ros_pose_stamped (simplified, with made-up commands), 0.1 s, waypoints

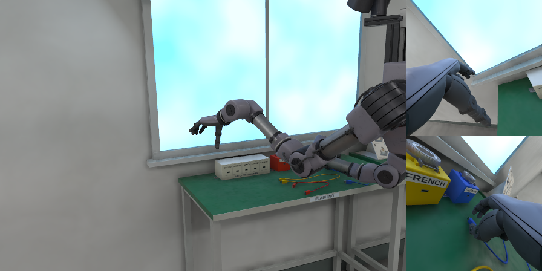R 517 -419 11, 5 -30 -95, 17 -94 30, 30, tips 17 45 120, 25 91 125, 5 90 125, -11 33 67, -26 31 62. L 749 173 234, 40 0 -91, -91 0 -40, 96, tips 15 12 123, 26 -105 124, 5 -106 125, -16 -106 122, -40 -102 103. Base. Camera -296 1179 555, 71 -67 -21, -69 -72 -4
right_pose: {position: {x: 0.5165, y: -0.4193, z: 0.0108}, orientation: {x: 0.984, y: 0.088, z: 0.014, w: 0.152}}
right_gripper: {position: 0.0301}
right_thumb: {thumb_x: 0.0173, thumb_y: 0.0453, thumb_z: 0.1196}
right_index: {index_x: 0.0245, index_y: 0.0907, index_z: 0.1248}
right_middle: {middle_x: 0.0050, middle_y: 0.0902, middle_z: 0.1249}
right_ring: {ring_x: -0.0106, ring_y: 0.0326, ring_z: 0.0670}
right_little: {little_x: -0.0257, little_y: 0.0314, little_z: 0.0621}
left_pose: {position: {x: 0.7486, y: 0.1727, z: 0.2340}, orientation: {x: -0.691, y: 0.692, z: -0.146, w: 0.146}}
left_gripper: {position: 0.0960}
left_thumb: {thumb_x: 0.0151, thumb_y: 0.0120, thumb_z: 0.1231}
left_index: {index_x: 0.0259, index_y: -0.1054, index_z: 0.1244}
left_middle: {middle_x: 0.0050, middle_y: -0.1062, middle_z: 0.1253}
left_ring: {ring_x: -0.0161, ring_y: -0.1063, ring_z: 0.1217}
left_little: {little_x: -0.0397, little_y: -0.1020, little_z: 0.1032}
base: {forward: 0.0000, left: 0.0000, turn_left: 0.000}

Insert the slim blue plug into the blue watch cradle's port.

right_pose: {position: {x: 0.5170, y: -0.4199, z: 0.0110}, orientation: {x: 0.984, y: 0.089, z: 0.013, w: 0.152}}
right_gripper: {position: 0.0263}
right_thumb: {thumb_x: 0.0210, thumb_y: 0.0501, thumb_z: 0.1172}
right_index: {index_x: 0.0242, index_y: 0.0908, index_z: 0.1247}
right_middle: {middle_x: 0.0050, middle_y: 0.0907, middle_z: 0.1248}
right_ring: {ring_x: -0.0109, ring_y: 0.0324, ring_z: 0.0667}
right_little: {little_x: -0.0253, little_y: 0.0313, little_z: 0.0621}
left_pose: {position: {x: 0.7485, y: 0.1725, z: 0.2350}, orientation: {x: -0.691, y: 0.692, z: -0.146, w: 0.146}}
left_thumb: {thumb_x: 0.0150, thumb_y: 0.0120, thumb_z: 0.1231}
base: {forward: 0.0000, left: -0.0001, turn_left: 0.000}
